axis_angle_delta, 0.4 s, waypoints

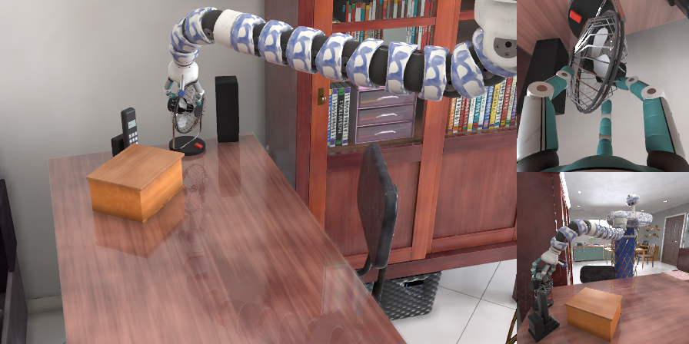R 725 -934 196, -1 -55 -84, 74 -57 36, 61, tips 0 -55 151, 24 18 149, -22 21 149. Camera 994 1129 986, -21 -86 -46, -97 24 -1

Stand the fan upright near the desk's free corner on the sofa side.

position: -1.2 4.1 2.2; rotation: 0.69 0.72 0.00 9.3; gripper: 4.4; thumb: 0.0 2.6 -0.2; index: -0.3 -0.9 -0.1; middle: 0.2 -1.3 -0.2
